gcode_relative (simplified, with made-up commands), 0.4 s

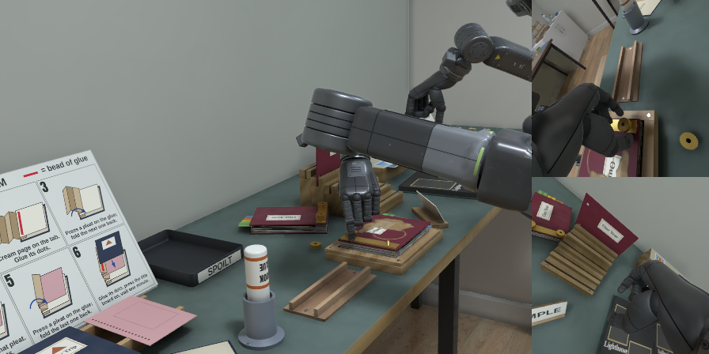R 455 -327 193, 0 0 -100, 100 0 0, 20, tips 15 22 124, 15 71 125, 6 43 74, -10 40 66, -22 39 60. L 456 52 60, 0 0 -100, 51 -86 0, 19, tips 15 -23 124, 16 -71 125, 6 -43 74, -10 -40 66, -22 -39 60. Base. Camera -94 1082 495, 57 -78 -26, -82 -57 -6

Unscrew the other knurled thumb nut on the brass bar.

T1 G91 G1 X0.0 Y0.0 Z0.0 A0.0 B0.0 C0.0 S19.9
T2 G91 G1 X0.2 Y0.4 Z0.3 A0.1 B0.1 C2.1 S9.1
T2 M100 (thumb) -0.1 -6.6 0.0
T2 M100 (index) -1.1 7.0 0.1
